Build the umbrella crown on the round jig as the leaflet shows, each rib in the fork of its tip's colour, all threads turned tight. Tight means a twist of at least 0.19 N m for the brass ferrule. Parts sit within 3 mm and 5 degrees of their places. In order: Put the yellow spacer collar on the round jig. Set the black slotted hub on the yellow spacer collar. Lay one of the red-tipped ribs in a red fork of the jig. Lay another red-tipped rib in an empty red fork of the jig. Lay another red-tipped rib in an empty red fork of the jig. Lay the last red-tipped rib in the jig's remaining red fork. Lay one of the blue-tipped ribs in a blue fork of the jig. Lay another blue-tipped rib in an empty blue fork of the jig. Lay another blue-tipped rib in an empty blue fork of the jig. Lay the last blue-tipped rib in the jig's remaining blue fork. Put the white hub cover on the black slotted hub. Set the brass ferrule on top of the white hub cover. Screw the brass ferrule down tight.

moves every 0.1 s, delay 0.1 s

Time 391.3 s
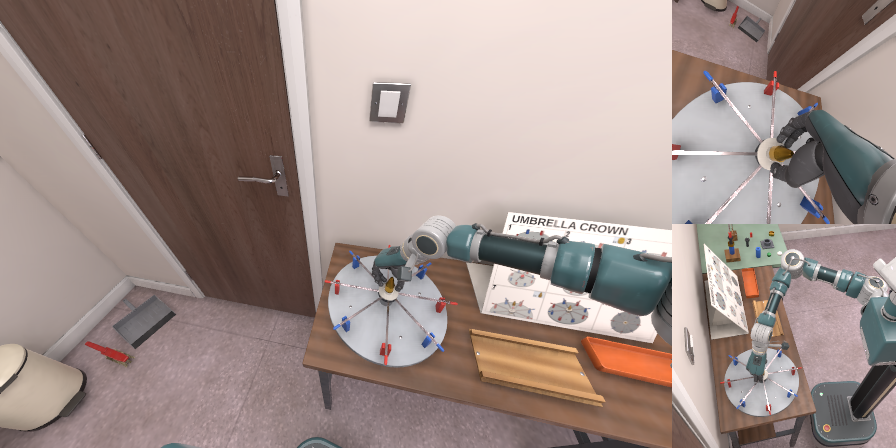C542 R538636338518598488419522554031t515524624i524570625m506570625r490540566l479539560e602553277

R499500496499444500500e488541509
R500501496499441501500e482525514
R499499498500439501500e477508519
R499500497499439502500
R500500497498439501500e472502521
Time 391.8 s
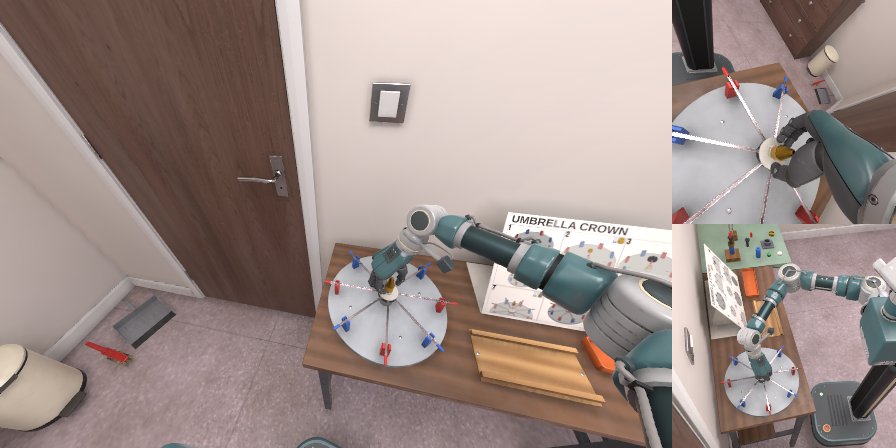C542 R538636338519598507409520464031t515524624i524570625m506570625r490540566l479539560e595567282

R501500498498439501500e470494523
R501499499498439500500
R501498499499440499500e474489518
R501499499499440499500
R502499500499440499500e483488510
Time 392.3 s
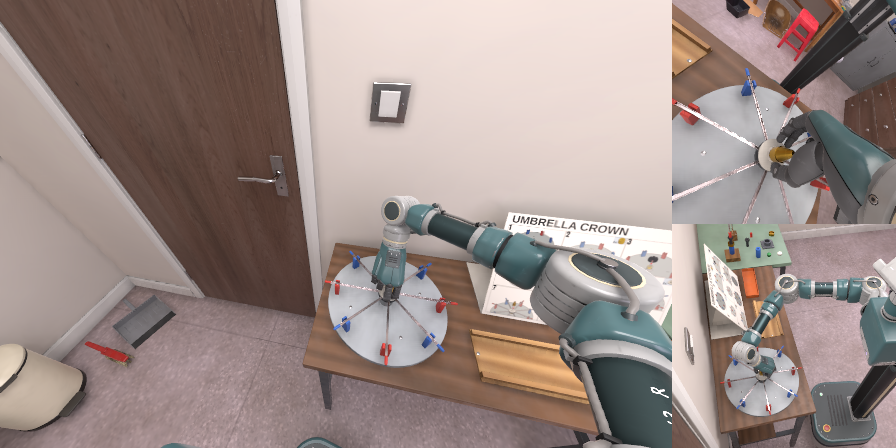C542 R539636337502599516486516402031t515524624i524570625m506570625r490540566l479539560e583565291

R501500500499446499500
R500499501500467499500
R499500500500488499500
hold
hold
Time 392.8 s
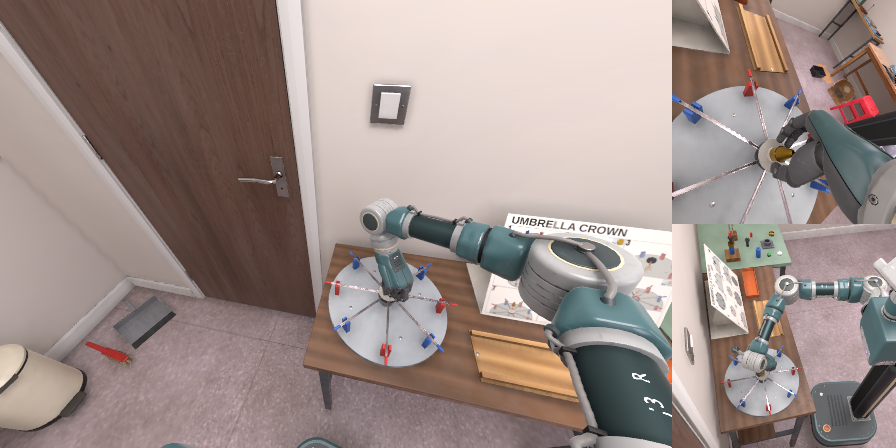C542 R539636338491599513553516417031t515524624i524570625m506570625r490540566l479539560e578562294

hold
Rt500504500i500496500m500497501
Rt500505500i500495500m500496501
R499500499500501500500t500505500m500496500
Rt500500499i500495500m500494500
R499500499500501500500t500504499i499499500m500498499
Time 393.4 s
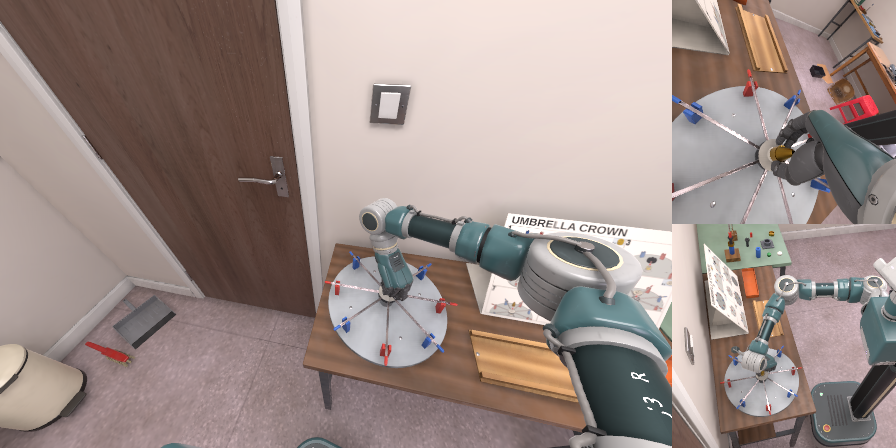C542 R539636338492599513552515416024t515527625i524565625m506566625r490540566l479539560e578562294

Rt501513497i499496499m500495498r500500498l500500498
R499500499500501500500t502523493i498492497m500492496r500500497
R499500499500503500500t503528490i498489496m499489495l501500497
R499500498500513500500r500500497
R499500498500527500500i499489496m499488495r500500497l501501497e502506499
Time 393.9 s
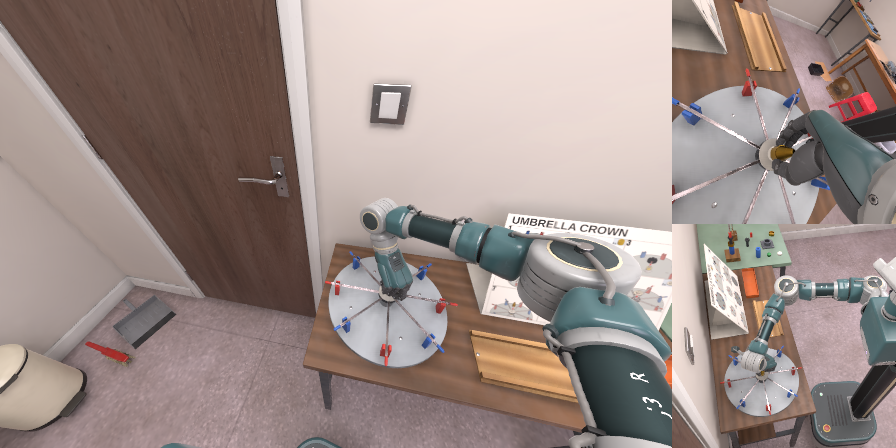C542 R539637338492599513549516414018t515530624i523562625m506563624r490540563l479539557e578562294

R498500497500542500500r500500497
R497500497500553500500t502525491i499490497m500489496r500500497l500500498e511509493
R497500498500560501500t502524492i499491498m500490496r500500497l500500498
R497500499501561501500t502523492i499492498m500491496l500500498e522507486
R497500499501561501500t502521493i499493498r500501498l500501498
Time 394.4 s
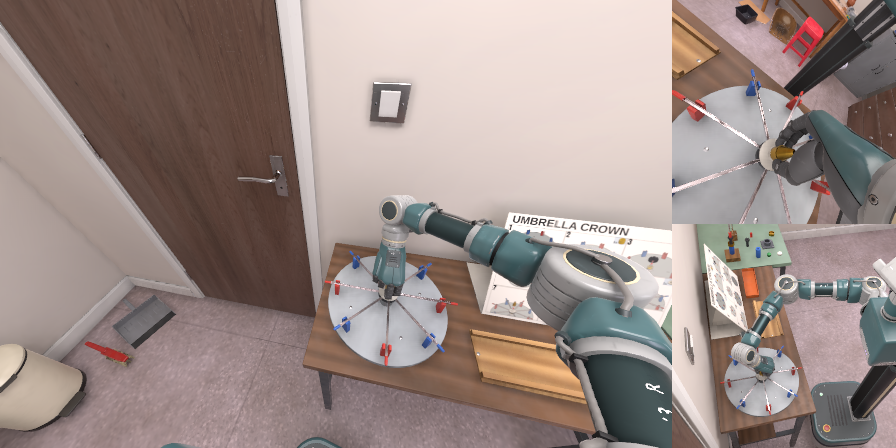C542 R539636337504599515471515405017t514529624i524561625m506563625r490540559l479540554e582565291

R497500500500561500500t503519494i498494498m500492497e528504480
R498500501500561501500t503518495i499495498m500492497l500501499
R498500502501561500500t503517495m500493497r499501499l500501499e530499475
R499500502501562500500t503516495i499495498e528493476
R499500502501561500500l500501499
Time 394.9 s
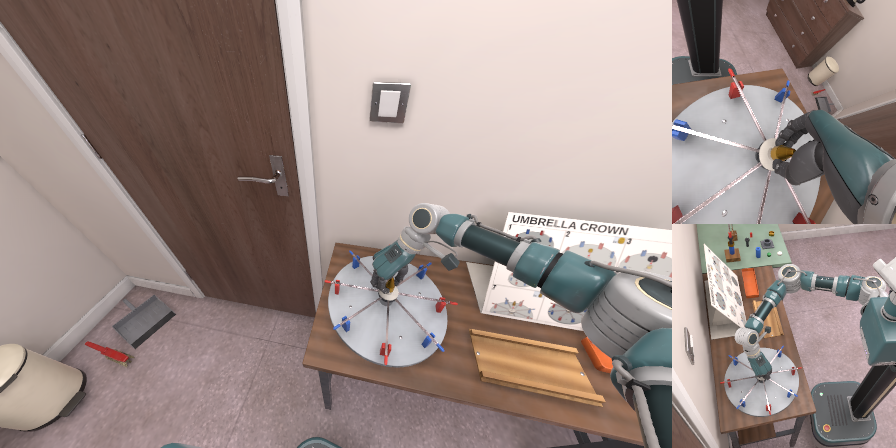C542 R539636338516599503404516478018t514530624i524562625m506564625r490541557l478541552e596567281

R499500503501555501500t503517495i498493498m500491497r500501499e519482482
R500500503501549501500t503520493i498491497m500490496
R500500502501545500500r500502499e507477494
R500500502501542500500t501521493i499490497m499490496
R500499502501540500500e499480501
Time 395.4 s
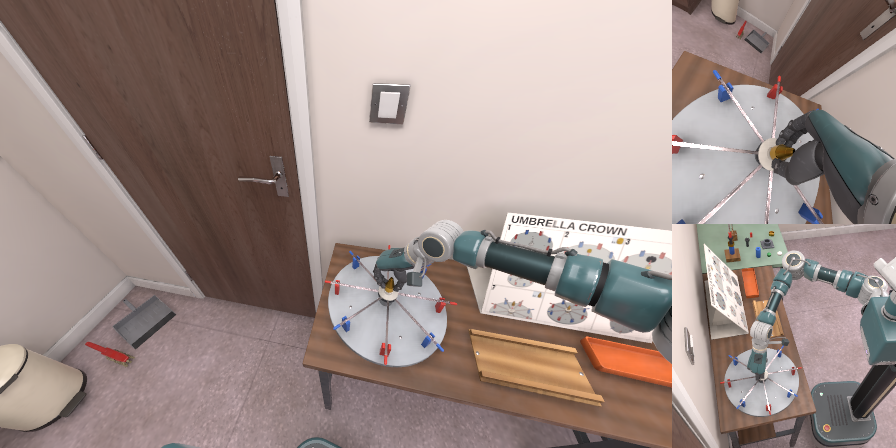C542 R538636338512599490422516561018t516530624i523563625m507563624r490543556l478542551e605558274

R501499503501540500500i499491497
R501500503501542500500
R501500502501544500500e497503504
R502499502501549500500t501521493i498493498m500492497
R502499502500555500500e486507515
